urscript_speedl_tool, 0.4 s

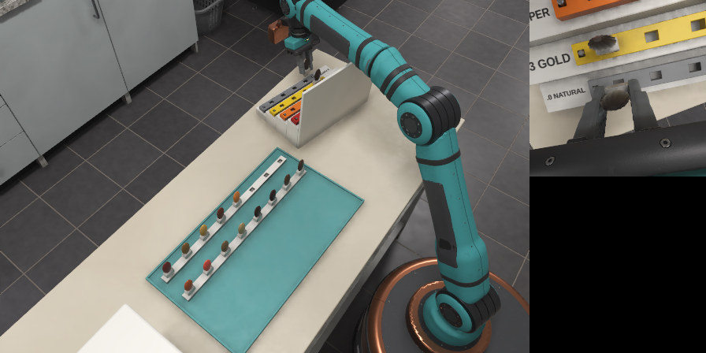R 143 1002 1163, 19 95 -23, -76 -1 -65, 25. Base. Camera 1096, 0 81 58, 100 0 0

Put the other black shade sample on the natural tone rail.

speedl(in_tool([-0.002, -0.004, 0.019, 0.01, -0.01, 0.01]), a=5)
rq_move(215)
set_base([0.000, 0.000, 0.000])
